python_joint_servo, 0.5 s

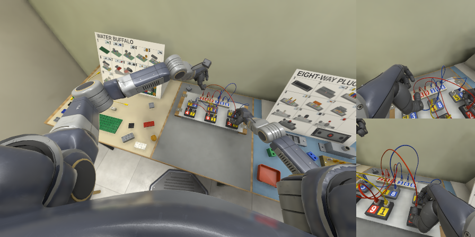R joints 94 53 -114 104 35 -32 59, 471 -257 66, 21 46 -86, 94 -33 5, 1, tips 18 34 106, 19 55 108, 6 45 63, -10 43 56, -22 42 51. L joints 18 70 -81 79 54 -46 63, 576 -95 206, -6 -53 -85, -98 21 -6, 18, tips 17 -24 106, 17 -70 107, 6 -43 74, -10 -40 66, -21 -39 60. Torso joints 587. Base. Camera 99 5 669, 49 5 -87, 9 -100 0
right.servo_j([1.641, 0.921, -1.993, 1.815, 0.602, -0.564, 1.026])
right.gripper.move(0.001)
right.move_thumb(0.018, 0.034, 0.106)
right.move_index(0.019, 0.055, 0.108)
right.move_middle(0.006, 0.045, 0.063)
right.move_ring(-0.010, 0.043, 0.056)
right.move_little(-0.022, 0.042, 0.051)
left.servo_j([0.316, 1.217, -1.421, 1.386, 0.940, -0.800, 1.091])
left.gripper.move(0.018)
left.move_thumb(0.017, -0.024, 0.106)
left.move_index(0.017, -0.070, 0.107)
left.move_middle(0.006, -0.043, 0.074)
left.move_ring(-0.010, -0.040, 0.066)
left.move_little(-0.021, -0.039, 0.060)
torso.move(0.587)
base.move(0.000, 0.000, 0.000)

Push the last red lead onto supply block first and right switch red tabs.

right.servo_j([1.568, 1.041, -2.046, 1.747, 0.762, -0.396, 0.906])
right.gripper.move(0.000)
right.move_thumb(0.018, 0.042, 0.102)
right.move_index(0.021, 0.047, 0.104)
right.move_ring(-0.011, 0.043, 0.055)
left.move_middle(0.006, -0.043, 0.075)
left.move_ring(-0.010, -0.040, 0.065)
